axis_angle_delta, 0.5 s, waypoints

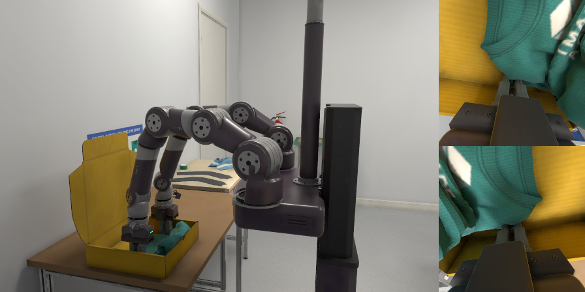R 475 -110 20, 0 -8 -100, 100 0 0, 15. L 469 116 21, 0 9 -100, -100 -1 -1, 15. Base. Camera -90 1015 580, 29 -94 -16, -96 -29 0

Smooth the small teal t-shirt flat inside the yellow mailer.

right position: 0.2 0.0 -0.2; rotation: -0.93 0.30 0.23 0.2; gripper: 0.7
left position: 0.1 0.1 -0.2; rotation: 0.01 -1.00 0.08 0.4; gripper: 0.8
base: 0.0 0.0 0.0
